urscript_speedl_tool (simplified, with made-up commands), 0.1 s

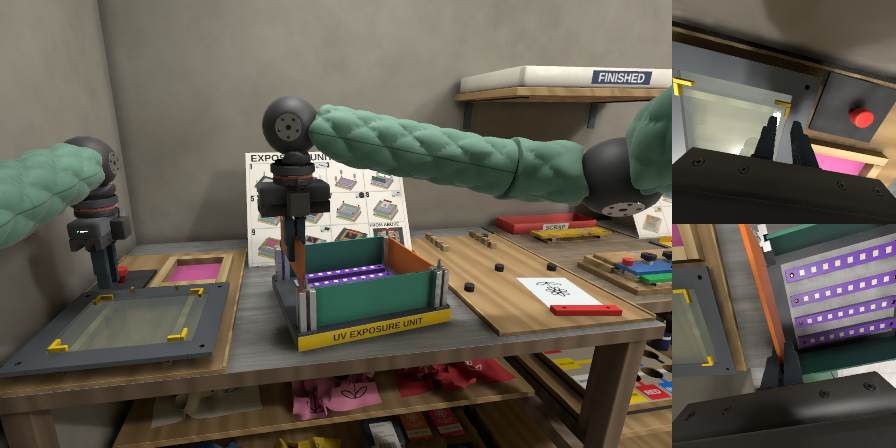R -70 220 581, -1 100 2, 95 0 32, 3. L -413 280 609, -1 100 0, -17 0 99, 20. Base. Camera 353, 0 28 96, 100 0 0

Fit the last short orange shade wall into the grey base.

right: speedl(in_tool([0.002, 0.001, 0.018, 0.00, 0.00, 0.00]), a=5)
right: rq_move(254)
left: speedl(in_tool([0.000, 0.000, 0.000, 0.00, 0.00, 0.00]), a=5)
left: rq_move(208)
set_base([0.000, 0.000, 0.00])
